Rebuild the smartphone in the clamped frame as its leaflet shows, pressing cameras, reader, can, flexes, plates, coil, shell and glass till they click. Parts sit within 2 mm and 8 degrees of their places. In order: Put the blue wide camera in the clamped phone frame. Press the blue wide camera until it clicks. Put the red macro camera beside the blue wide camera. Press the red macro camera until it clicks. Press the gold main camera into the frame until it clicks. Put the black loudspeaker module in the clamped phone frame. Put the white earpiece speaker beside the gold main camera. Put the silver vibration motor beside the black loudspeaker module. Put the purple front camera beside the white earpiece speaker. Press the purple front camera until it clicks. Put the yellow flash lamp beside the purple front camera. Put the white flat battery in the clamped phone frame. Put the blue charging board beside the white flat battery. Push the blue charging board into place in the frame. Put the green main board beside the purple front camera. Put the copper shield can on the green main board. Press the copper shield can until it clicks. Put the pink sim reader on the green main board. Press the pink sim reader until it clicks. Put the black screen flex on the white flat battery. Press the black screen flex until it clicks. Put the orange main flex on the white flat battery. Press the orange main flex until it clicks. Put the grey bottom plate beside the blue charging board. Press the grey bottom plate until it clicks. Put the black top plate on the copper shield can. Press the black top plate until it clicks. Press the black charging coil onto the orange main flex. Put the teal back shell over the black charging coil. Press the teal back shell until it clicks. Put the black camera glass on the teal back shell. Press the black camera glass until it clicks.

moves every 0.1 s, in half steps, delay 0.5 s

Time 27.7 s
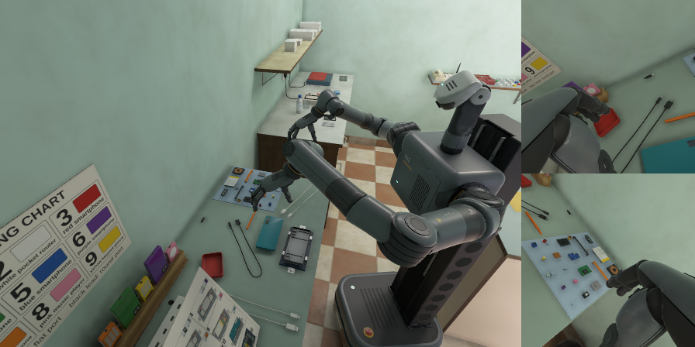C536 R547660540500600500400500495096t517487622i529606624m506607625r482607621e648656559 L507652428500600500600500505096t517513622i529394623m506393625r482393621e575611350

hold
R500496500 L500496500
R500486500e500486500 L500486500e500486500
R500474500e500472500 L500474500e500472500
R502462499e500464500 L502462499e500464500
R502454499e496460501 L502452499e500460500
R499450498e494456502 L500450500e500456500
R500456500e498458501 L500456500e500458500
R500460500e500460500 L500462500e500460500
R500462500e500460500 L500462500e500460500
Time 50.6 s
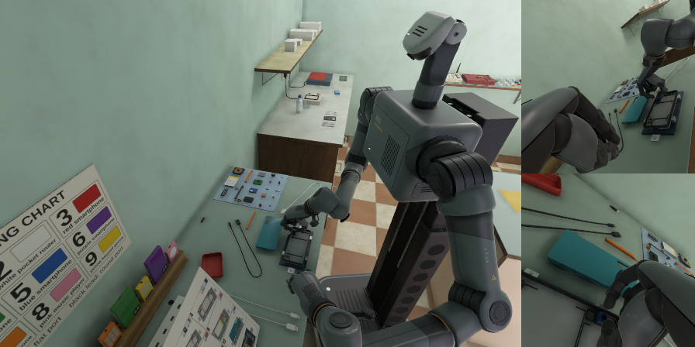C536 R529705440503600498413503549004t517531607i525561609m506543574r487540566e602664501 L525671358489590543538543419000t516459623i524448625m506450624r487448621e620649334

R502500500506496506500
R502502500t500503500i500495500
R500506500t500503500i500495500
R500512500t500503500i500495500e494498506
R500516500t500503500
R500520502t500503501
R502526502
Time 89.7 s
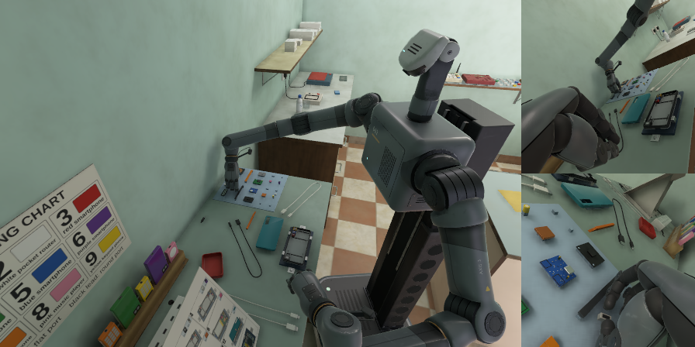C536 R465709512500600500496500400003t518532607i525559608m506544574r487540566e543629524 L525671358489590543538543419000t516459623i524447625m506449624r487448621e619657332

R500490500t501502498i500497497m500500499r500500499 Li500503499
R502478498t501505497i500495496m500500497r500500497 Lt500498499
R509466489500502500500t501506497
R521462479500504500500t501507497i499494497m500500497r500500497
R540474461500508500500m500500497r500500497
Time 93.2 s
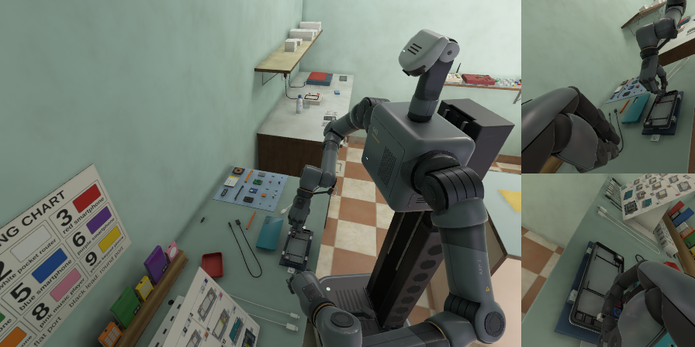C536 R534704441500600502448502415000t517536608i524553609m506545563r486542557e584649542 L525671358489590543538543419000t516459623i524448625m506449624r487448621e619657332

hold
hold
Rt502505498i500495497
Rt501502499i500498499
Rt500499500i500501500
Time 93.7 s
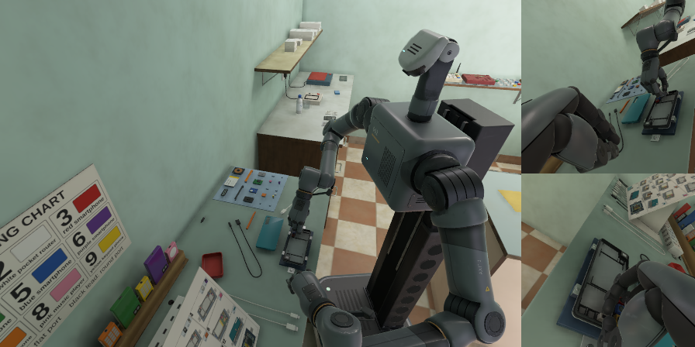C536 R534706441500600502450502413000t517536608i524553609m506545563r486542557e584649542 L525671358489590543538543419000t516459623i524448625m506449624r487448621e619657332

Rt500498500i500502500
Rt500497500i500503500
Rt500497500i500503500 Lt501497499
Rt500495500i501506500m500500502r500499502
Rt500495500m500499506r500499505
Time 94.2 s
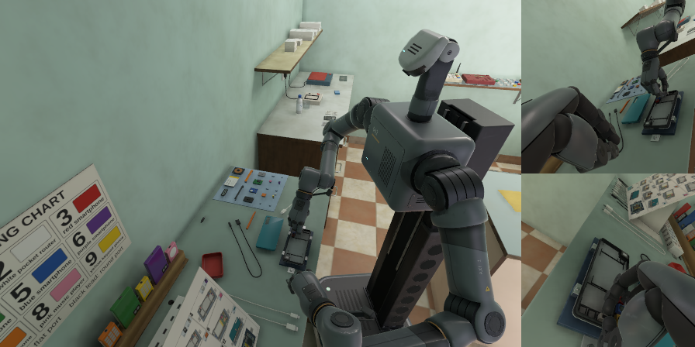C536 R534706441500600502450502413000t517536608i524553609m506545563r486542557e584649542 L525671358489590543538543419000t516459623i524448625m506449624r487448621e619657332

Rt500495501m500500506r500499505
Rt500499501m500500506r500499506
Rt500503500m500500505r500499505
R500490504m500499505r500499504
R499480510
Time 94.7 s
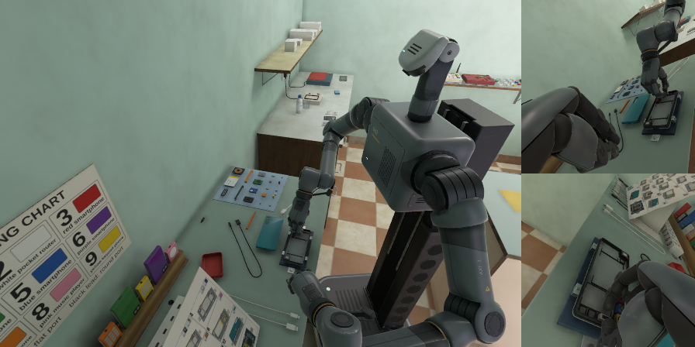C536 R534706441500600502450502413004t517531607i525559609m506545564r487542558e584649542 L525671358489590543538543419000t516459623i524448625m506449624r487448621e619657332

R493480522500504500500r500500501
R488486539500510500500
R484494561500516500500
R479498578498520500500
R476500592498522500500
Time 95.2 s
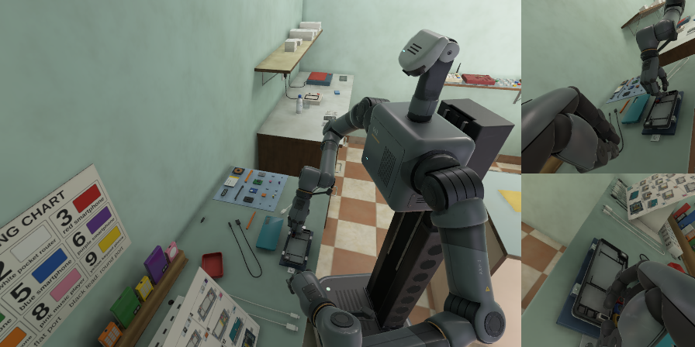C536 R534704442500600503450502413004t517532608i525561609m506544574r487540566e584648543 L525671358489590543538543419000t516459623i524448625m506449624r487448621e619657332

R472502600500524500500
R471502604500524502500
R473500604500524502500
R473502604500524500500 Lt500498499
R473502602500524500500
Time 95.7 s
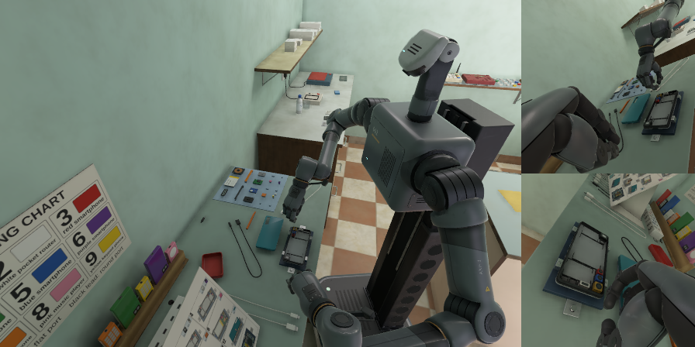C536 R530702457500600501439501421003t517532607i525561609m506544575r487540566e590640550 L525671358489590543538544419000t516459623i524448625m506449624r487448621e619657332

R472500596500524500500
R476500588500522500500
R481504571500518502500
R486508555500514502500
R492514535502508500500
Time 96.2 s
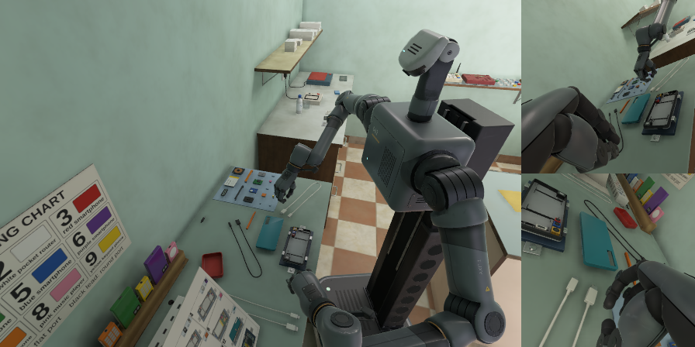C536 R522702486500600501423501437003t517532607i525561609m506544575r487540566e599622559 L525671358489590543538544419000t516459623i524448625m506449624r487448621e619657332

R495518516502504500500
R498514506
hold
hold
hold
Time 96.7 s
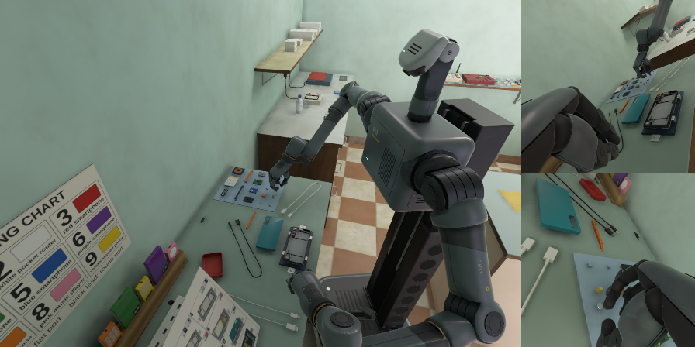C536 R517703506499600500413500451003t517532607i525561609m506544575r487540566e603612561 L525671359489590543538544419000t516459623i524448625m506450624r487448621e619657332

R498500498500510500500
R496500496500522500500
R498500494500530500500e527546488
R497498492500534500500
R495500492500536500500 Lt501497500
R495500492500538500500
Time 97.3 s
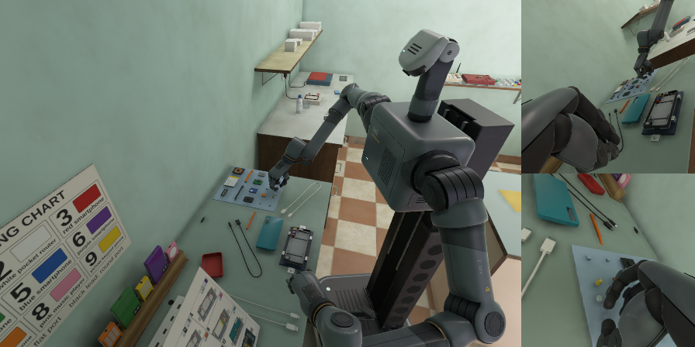C536 R517706508499600501412500452003t517532607i525561609m506544575r487540566e604614561 L525671358489590543538543419000t516459623i524448625m506450624r487448621e619657332

R496500494500536500500
R496500494500536500500
R495500492500536500500
R495500492502536500500
R495500492502536500500
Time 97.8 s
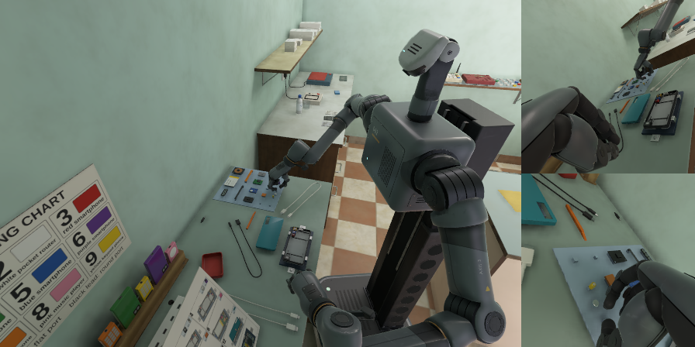C536 R515706506500600500402500478003t517532607i525561609m506544575r487540566e611627557 L525671358489590543538543419000t516459623i524448625m506450624r487448621e619657332

R497500492500536500500 Lt500497499
R495500492500536500500
R495500492500536500500
R498500494500532500500e486532473
R498500494502526500500
